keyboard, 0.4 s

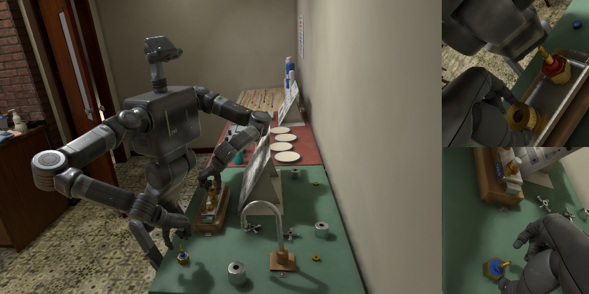R -216 661 850, 0 100 0, 72 0 70, 31, tips 15 15 124, 15 78 125, 6 43 74, -10 40 66, -21 39 60. L -108 640 1144, 0 100 -1, 82 0 -57, 22, tips 16 -19 124, 15 -68 125, 6 -44 71, -10 -40 63, -21 -39 57. Base. Camera 747, -4 36 93, 99 11 0

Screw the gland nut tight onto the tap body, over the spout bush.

L> w1 e46 x15 thumb 0 -1 0 index 1 1 0 middle 0 0 -5 ring 0 0 -4 little 0 0 -3
